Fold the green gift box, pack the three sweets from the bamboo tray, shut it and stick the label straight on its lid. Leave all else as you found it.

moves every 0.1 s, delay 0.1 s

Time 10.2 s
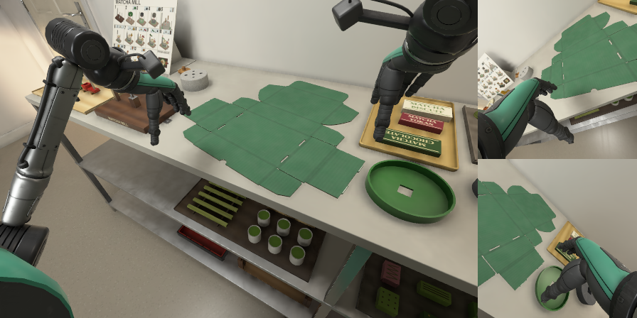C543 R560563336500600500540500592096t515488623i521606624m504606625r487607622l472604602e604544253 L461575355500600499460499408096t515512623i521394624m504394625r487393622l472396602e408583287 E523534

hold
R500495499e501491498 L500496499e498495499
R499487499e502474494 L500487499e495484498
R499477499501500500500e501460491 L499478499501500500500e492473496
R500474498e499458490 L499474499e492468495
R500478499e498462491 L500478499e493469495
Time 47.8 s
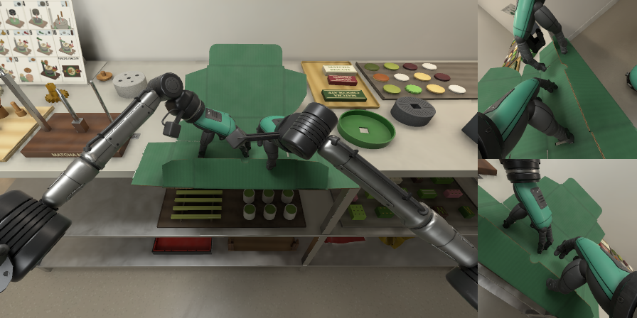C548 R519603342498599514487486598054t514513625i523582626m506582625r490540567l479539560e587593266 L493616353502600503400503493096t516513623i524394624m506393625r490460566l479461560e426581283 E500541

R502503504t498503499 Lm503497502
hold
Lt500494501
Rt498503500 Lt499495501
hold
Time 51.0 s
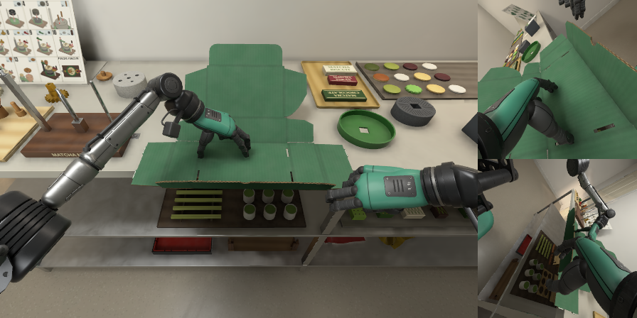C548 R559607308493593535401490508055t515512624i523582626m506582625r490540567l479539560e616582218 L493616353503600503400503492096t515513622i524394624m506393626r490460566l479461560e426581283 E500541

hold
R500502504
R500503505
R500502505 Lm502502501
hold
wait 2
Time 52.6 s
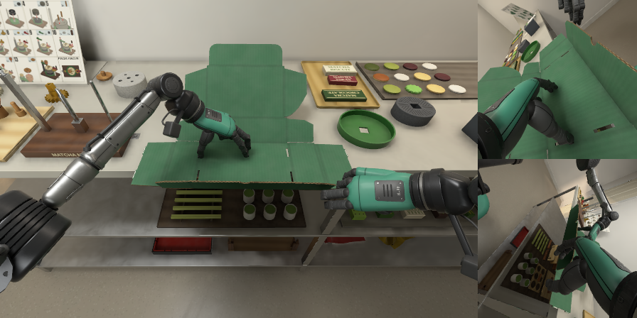C548 R559610313499587550400495506055t515512624i523582626m506582625r490540567l479539560e614584215 L493616353502600502400502493096t515513622i524394624m506393625r490460566l479461560e426581283 E500541

R504506526508499496500
R502499532501500498500 Lm503503502
R497492535495500500500 Lm503503503
R490486533489500501500
R484484529484500502500e493501559
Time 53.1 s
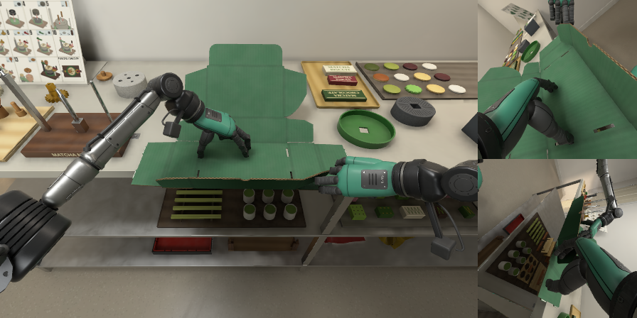C548 R558610328503582556400500505055t515512624i523582626m507582625r490540567l479539560e614585231 L493616353502600503400503492096t515513622i524394624m506393625r490460566l479461560e426581283 E500541

R478484523481500502500m499500500e485502559
R473486518481500501500
R470489511482500501500m499501500
R469493504483500501500
R471498493486500501500
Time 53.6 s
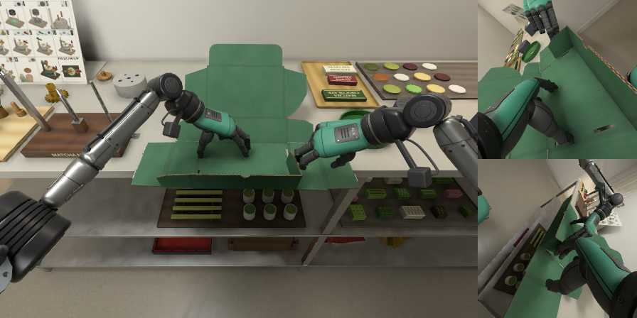C548 R547604334502595530400500505054t515512624i523582626m506581625r490540567l479539560e607585254 L493616353503600503400503492096t515513622i524394624m506393625r490460566l479461560e426581283 E500541

R473503485489500501500 Lt496494501
R477509479492500501500m501500500 Lm502503502
R481513479494500500500i501502500
R489510486496500500500
R498503499499500500500
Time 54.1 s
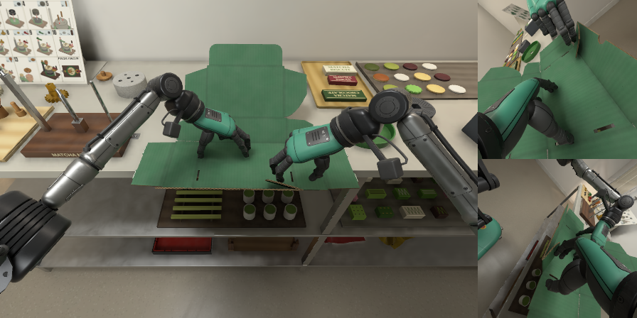C548 R534605325501599512400500506054t515512624i523581626m506582625r490540567l479539560e601588259 L493616353503600503400503492096t515513622i524394624m506393625r490460566l479461560e426581283 E500541

R510496514502500500500
R519491526505500500500
R527493529508500500500
R530498525511500500500
R529503515512500500500
